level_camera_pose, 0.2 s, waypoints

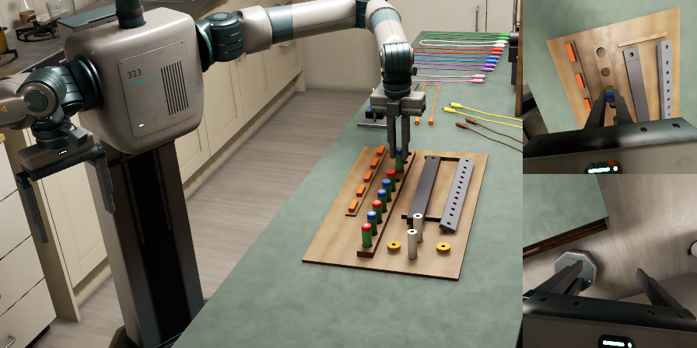R -429 692 1203, 0 100 0, -79 0 -62, 128. L 254 884 1714, 0 100 0, 91 0 -42, 20. Base. Camera 960, -5 47 88, 99 11 0
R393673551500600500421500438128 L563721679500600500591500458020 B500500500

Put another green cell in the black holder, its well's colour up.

L564712684500600500591500458000
